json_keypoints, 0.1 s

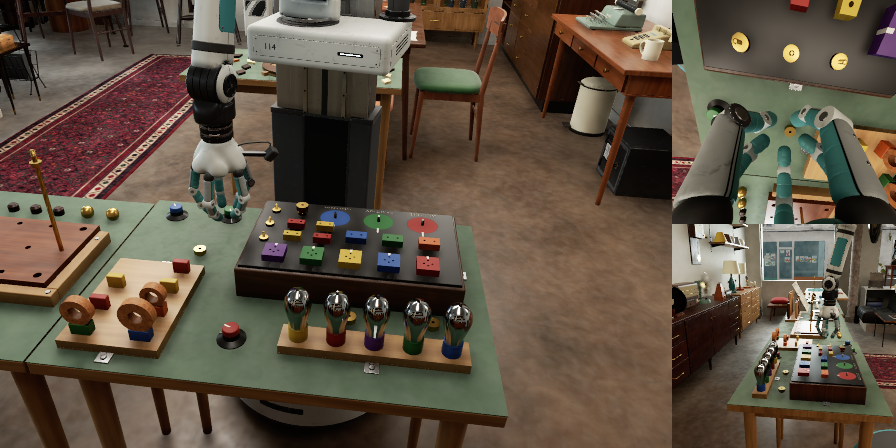R 457 -37 105, 0 0 -100, 82 -58 0, 38, tips 0 -27 146, 25 -8 147, 16 21 146, -15 22 147, -26 -8 147. Base. Camera 1265 424 633, -82 -23 -53, -29 96 3
{"arm": {"points": [457.3, -36.8, 224.8, 433.3, -19.9, 104.9, 480.5, -53.3, 104.7], "thumb": [0.0, -27.3, 146.2], "index": [25.5, -8.5, 146.7], "middle": [16.2, 21.5, 146.4], "ring": [-15.4, 21.7, 146.7], "little": [-25.6, -8.2, 146.7]}, "base": [0.0, 0.0, 0.000]}

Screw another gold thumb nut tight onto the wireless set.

{"arm": {"points": [468.3, -53.9, 216.3, 441.8, -42.4, 96.3, 495.0, -65.2, 96.4], "thumb": [0.0, -27.0, 146.0], "index": [25.4, -8.9, 146.6], "middle": [16.3, 21.9, 146.4], "ring": [-15.3, 21.9, 146.8], "little": [-25.8, -8.0, 146.5]}}
